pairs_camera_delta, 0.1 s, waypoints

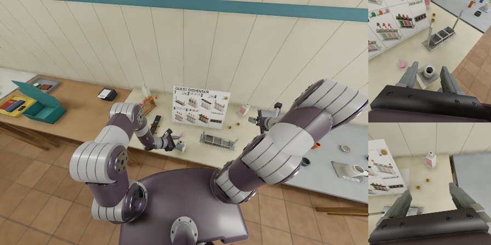R 447 -16 730, 13 -14 98, 99 7 -12, 94. L -27 128 806, 72 8 69, 41 75 -52, 56. Base. Camera 1709, 0 -57 -82

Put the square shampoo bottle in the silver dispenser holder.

R: position x=+0 y=+0 z=+0 | L: position x=+6 y=+3 z=+7 rotation rx=+0.2 ry=-0.5 rz=+0.2
